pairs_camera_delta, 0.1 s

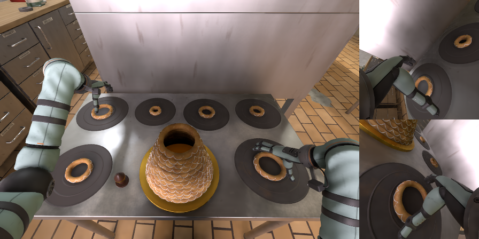R 313 154 540, -2 67 74, -59 -60 53, 81, tips 13 -30 90, 18 109 91, 3 109 92. L -297 -73 624, 1 68 73, -10 73 -67, 81, tips 13 26 94, 18 -103 95, 4 -105 95. Base. Head 0 33. Camera 516, 0 -69 -72

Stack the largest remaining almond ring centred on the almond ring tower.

R: position x=+0 y=+0 z=+0 rotation rx=+0.0 ry=+0.1 rz=-0.2 thumb thumb_x=+0 thumb_y=+0 thumb_z=+0 index index_x=+0 index_y=+0 index_z=+0 middle middle_x=+0 middle_y=+0 middle_z=-1 | L: position x=-34 y=-4 z=+34 rotation rx=+0.9 ry=-6.9 rz=-6.5 thumb thumb_x=+0 thumb_y=+0 thumb_z=+1 index index_x=+0 index_y=-1 index_z=-1 middle middle_x=+0 middle_y=+0 middle_z=+1 | base forward=+0 left=+0 turn_left=+0.0
